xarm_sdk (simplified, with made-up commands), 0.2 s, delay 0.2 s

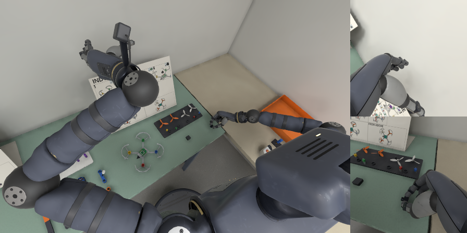R 439 -241 32, -10 54 -84, 98 21 2, 2, tips 15 35 124, 16 60 125, 7 44 65, -9 41 58, -21 41 52. L 560 240 536, 90 -38 -20, -35 -92 18, 96, tips 15 12 123, 21 -106 124, 4 -106 125, -13 -107 122, -28 -104 102. Base. Camera 117 285 845, 45 -34 -83, -39 -91 16
right.set_servo_cartesian([439.2, -241.3, 31.7, 178.4, -33.2, 103.1])
right.set_gripper_position(14)
right.move_thumb(15.2, 35.4, 123.8)
right.move_index(15.7, 59.7, 124.8)
right.move_middle(6.6, 44.2, 65.0)
right.move_ring(-9.5, 40.9, 57.6)
right.move_little(-21.4, 40.6, 52.4)
left.set_servo_cartesian([560.4, 240.2, 535.8, 139.0, -74.3, 19.2])
left.set_gripper_position(850)
left.move_thumb(15.0, 12.0, 123.1)
left.move_index(21.1, -105.7, 124.2)
left.move_middle(4.0, -106.2, 125.3)
left.move_ring(-12.5, -106.9, 121.6)
left.move_little(-28.1, -104.4, 102.2)
base.move(0.0, 0.0, 0.0)

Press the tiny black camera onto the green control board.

right.set_servo_cartesian([436.1, -177.1, 68.4, 176.0, -34.7, 107.0])
right.set_gripper_position(0)
right.move_thumb(16.2, 44.4, 120.9)
right.move_index(16.7, 50.9, 121.9)
right.move_middle(6.6, 45.2, 62.4)
right.move_ring(-10.5, 41.7, 56.8)
right.move_little(-21.4, 41.5, 50.6)
left.set_servo_cartesian([560.2, 240.5, 535.8, 138.7, -74.4, 19.4])
base.move(0.1, 0.0, 0.0)
